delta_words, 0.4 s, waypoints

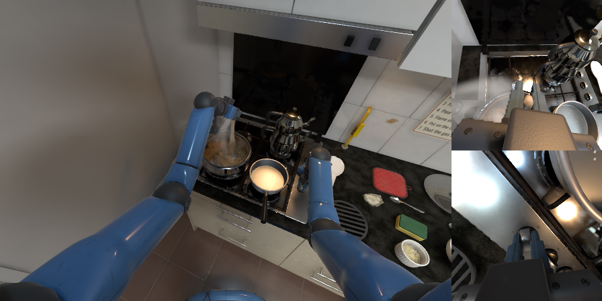R 358 824 472, 0 100 0, -57 0 82, 16. L 44 544 667, 49 64 58, 77 -1 -64, 14. Base. Head 0 50. Camera 911, 0 77 64, 100 0 0

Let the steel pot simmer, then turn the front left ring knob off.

R away 1 tipaway 0 close 16 L left 63 away 16 tipaway 0 close 13 B500500500 E501500
